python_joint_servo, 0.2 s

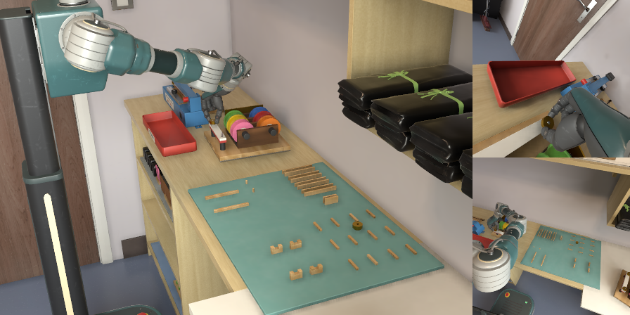R joints 67 -14 -90 41 108 -66 -80, 473 266 83, 0 0 -100, -57 82 0, 7, tips 16 33 124, 15 65 125, 6 45 62, -10 42 56, -22 42 51. Torso joints 770. Base. Camera -57 -1569 833, 28 86 -43, 94 -33 -4
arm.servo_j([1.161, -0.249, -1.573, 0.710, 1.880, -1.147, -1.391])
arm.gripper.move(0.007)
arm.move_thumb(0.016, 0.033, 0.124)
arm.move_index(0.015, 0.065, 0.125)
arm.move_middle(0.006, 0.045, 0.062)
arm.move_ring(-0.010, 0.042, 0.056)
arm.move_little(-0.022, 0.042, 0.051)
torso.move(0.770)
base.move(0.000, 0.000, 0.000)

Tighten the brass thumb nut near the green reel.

arm.servo_j([1.178, -0.175, -1.631, 0.858, 1.872, -1.004, -1.182])
arm.gripper.move(0.000)
arm.move_thumb(0.021, 0.071, 0.103)
arm.move_index(0.024, 0.023, 0.102)
arm.move_ring(-0.010, 0.043, 0.055)
arm.move_little(-0.021, 0.041, 0.051)
